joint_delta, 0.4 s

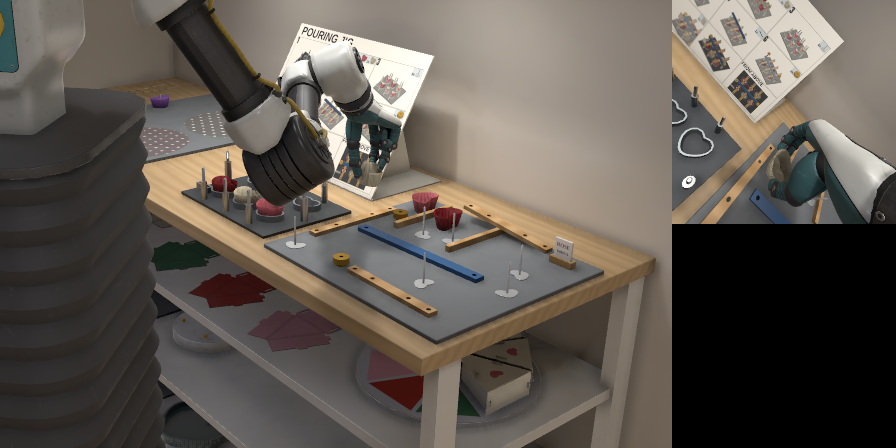R joints -2 34 106 11 -72 39, 432 -438 916, -1 -2 -100, 87 -48 0, 42, tips 15 18 124, 24 75 125, 6 74 125, -10 43 56, -22 42 51. Torso joints 438. Base. Camera -1126 -577 1447, 92 11 -38, 13 -99 1

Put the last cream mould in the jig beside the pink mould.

R562383491505495281485t501512498i499493499m500494498r500500500l500500500 B500500500
